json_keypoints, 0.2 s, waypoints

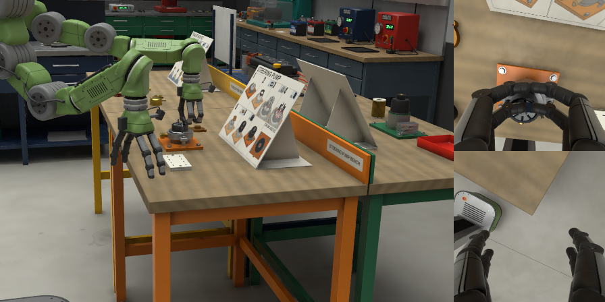R 385 -507 105, 1 0 -100, 52 -86 1, 126, tips 18 -74 147, 18 74 147, -18 74 147, -18 -74 147. L 654 21 75, 0 0 -100, 12 -99 0, 0, tips 19 7 129, 18 -6 129, -18 -11 131, -18 11 131. Base. Camera 155 -2019 589, 28 92 -28, 96 -29 2
{"right": {"points": [383.7, -507.2, 225.4, 347.2, -444.8, 104.9, 422.6, -569.9, 105.8], "thumb": [18.4, -73.8, 146.7], "index": [18.4, 73.7, 146.7], "middle": [-18.4, 73.7, 146.7], "ring": [-18.4, -73.7, 146.7]}, "left": {"points": [654.3, 20.3, 194.8, 655.1, 10.6, 74.8, 652.8, 30.5, 74.9], "thumb": [18.9, 7.0, 129.2], "index": [18.4, -5.5, 129.1], "middle": [-18.4, -11.1, 130.6], "ring": [-18.4, 10.6, 130.7]}, "base": [0.0, 0.0, 0.000]}

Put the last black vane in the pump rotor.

{"right": {"points": [383.3, -507.0, 225.5, 346.8, -444.6, 105.0, 422.2, -569.7, 106.0]}, "left": {"points": [654.2, 20.1, 206.8, 655.3, 10.5, 86.7, 652.9, 30.4, 86.8], "thumb": [18.9, 5.1, 128.0], "index": [18.4, -2.5, 127.2], "middle": [-18.4, -5.3, 127.6], "ring": [-18.4, 4.7, 127.7]}}
